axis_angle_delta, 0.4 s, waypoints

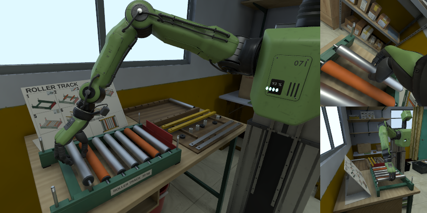R 552 -411 87, -13 -1 -99, 99 0 -13, 26, tips 15 26 124, 21 67 126, 4 68 125, -13 67 122. Base. Camera 654 111 445, -62 -71 -34, -76 65 4

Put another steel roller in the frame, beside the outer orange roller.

position: 0.1 0.0 -2.6; rotation: 0.67 -0.64 0.37 0.4; gripper: 1.1; thumb: -0.1 2.8 -1.0; index: -0.1 -1.7 -0.5; middle: 0.1 -0.7 -0.3; ring: 0.1 -0.5 -0.1
base: 0.0 0.0 0.0
